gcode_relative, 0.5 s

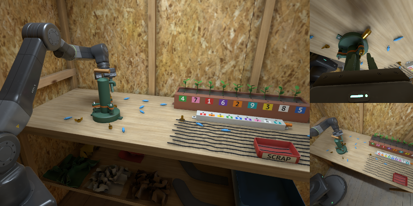R 632 206 989, -13 -39 -91, 94 -33 1, 32. Base. Camera 32 -677 1341, 69 62 -38, 67 -74 0

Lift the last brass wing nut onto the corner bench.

G91 G1 X-3.2 Y-9.3 Z-22.3 A0.3 B-0.1 C-4.2 S31.8
